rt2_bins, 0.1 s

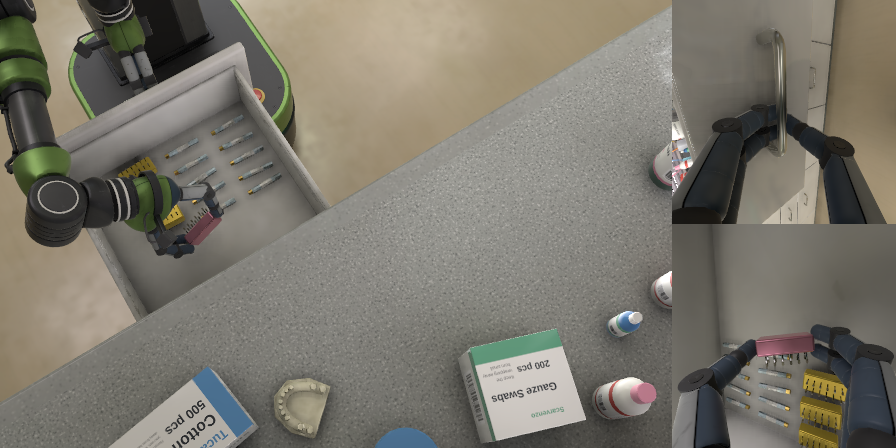R 574 -152 68, 26 38 -89, 13 -92 -36, 54, tips 0 -35 145, 12 36 147, -12 36 147. L 325 -110 48, 78 -14 -61, -60 11 -79, 0, tips 0 3 144, 12 -6 146, -12 -3 145. Camera 989 -164 1102, -28 18 -94, 54 84 0

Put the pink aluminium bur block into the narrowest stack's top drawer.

0 128 128 127 130 138 118 176 128 128 128 128 128 128 128 128 128 126 128 128 128 128 128 255 128 128 128 128 129 127 128 128 128
